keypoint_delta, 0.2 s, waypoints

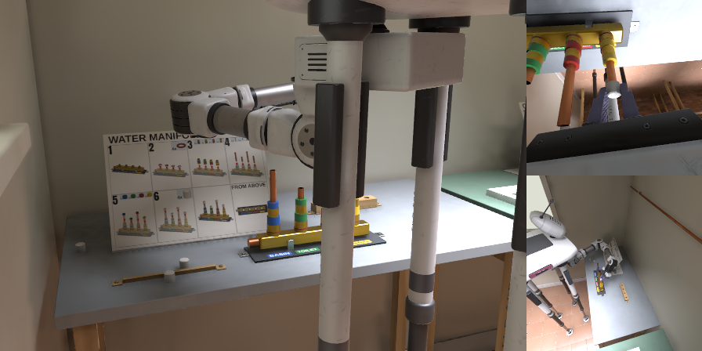R 216 284 1212, 28 84 -47, 86 0 50, 21. Base. Camera 1292, 0 24 97, 100 2 0

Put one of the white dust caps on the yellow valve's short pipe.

R500514500519500510482500489 B500500500
